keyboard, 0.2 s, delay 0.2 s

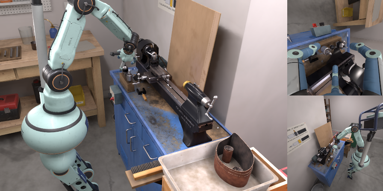R -120 687 1513, -22 78 58, 34 -49 80, 86, tips 0 -51 146, 44 25 147, -44 26 146. Base. Camera 1755, 0 52 85, 100 0 0

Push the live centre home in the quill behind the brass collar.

> d9 f19 i2 e15 j11
